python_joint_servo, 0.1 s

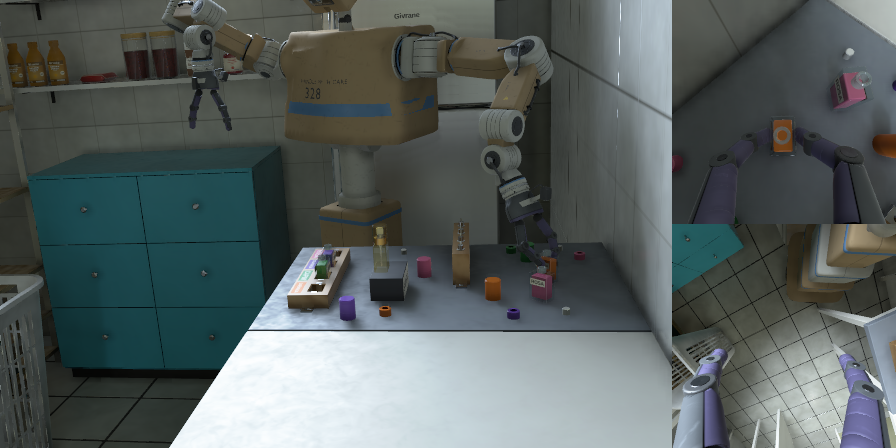R joints 132 42 -105 125 -83 33 82, 308 -268 307, 0 0 -100, 0 100 0, 126, tips 0 -74 146, 0 74 147. L joints 98 84 -134 90 -49 -29 -99, 274 696 49, 12 49 -87, 97 -24 0, 21, tips 0 18 145, 0 -19 147. Torso joints 561. Base. Camera 1704 1317 581, -74 -61 -27, -62 78 -7
right.servo_j([2.312, 0.728, -1.835, 2.190, -1.451, 0.574, 1.427])
right.gripper.move(0.126)
right.move_thumb(0.000, -0.074, 0.146)
right.move_index(0.000, 0.074, 0.147)
left.servo_j([1.717, 1.462, -2.341, 1.573, -0.859, -0.507, -1.726])
left.gripper.move(0.021)
left.move_thumb(0.000, 0.018, 0.145)
left.move_index(0.000, -0.019, 0.147)
torso.move(0.561)
base.move(0.000, 0.000, 0.000)

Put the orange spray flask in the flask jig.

left.servo_j([1.765, 1.488, -2.306, 1.596, -0.932, -0.517, -1.745])
left.gripper.move(0.006)
left.move_thumb(0.000, -0.009, 0.131)
left.move_index(0.000, 0.024, 0.121)
